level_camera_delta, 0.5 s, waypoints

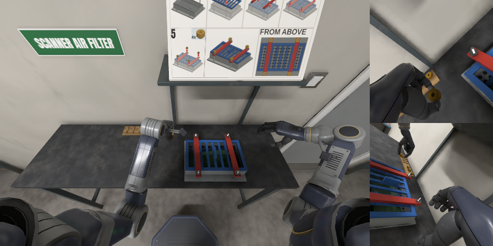R 377 504 341, -31 93 21, -76 -38 53, 65, tips 15 7 124, 21 86 126, 4 87 125, -12 87 122, -28 89 109. L -79 559 395, -1 100 0, -16 0 -99, 11, tips 15 -29 124, 15 -65 125, 6 -45 62, -10 -43 56, -22 -42 51. Base. Head 0 49. Camera 685, 0 75 66, 100 0 0

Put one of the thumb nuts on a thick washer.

R500500500500500500499t500500500i500500500m500500500r500500500l500500500 L661484385499551500489t501488496i502512497m500500500r500501500l501501500 B500500500
